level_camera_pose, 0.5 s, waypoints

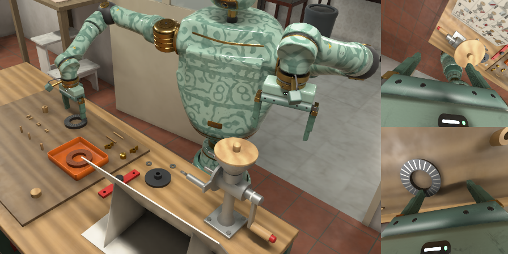R -439 844 1295, 1 100 -2, -75 3 66, 103. L 237 500 724, 0 100 0, -93 0 37, 110. Base. Camera 879, 3 57 82, 100 -4 0
R390711574501600498425503566103 L559625431500600500407500537110 B500500500

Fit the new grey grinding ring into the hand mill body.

R390702574500600500425500566104
